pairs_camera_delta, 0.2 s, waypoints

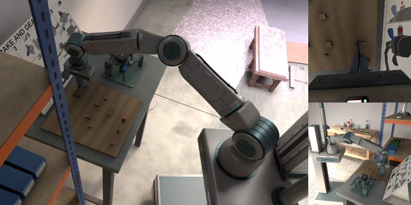R -306 -75 1195, -14 57 81, -94 -34 8, 3. Base. Camera 1861, 14 -58 -80

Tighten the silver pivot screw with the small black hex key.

position x=+0 y=-1 z=-2 grip=-3 | base forward=+0 left=+0 turn_left=+0.0
